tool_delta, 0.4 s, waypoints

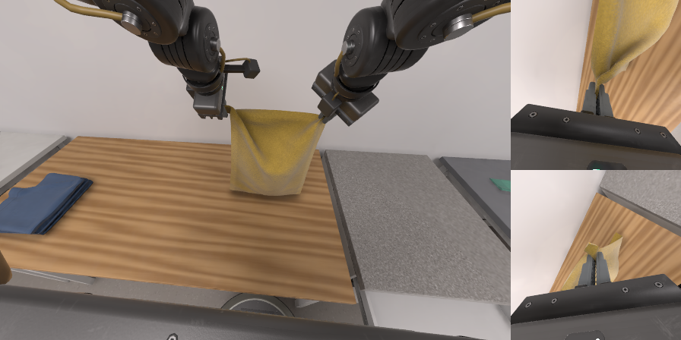R 173 223 379, 7 83 56, 63 40 -67, 4. L -83 225 407, 6 82 56, -9 57 -82, 3. Base. Head 5 48. Camera 828, 0 74 67, 100 0 0

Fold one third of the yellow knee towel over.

R530471492508507500497 L502458493511500500497 B500500500 E501500
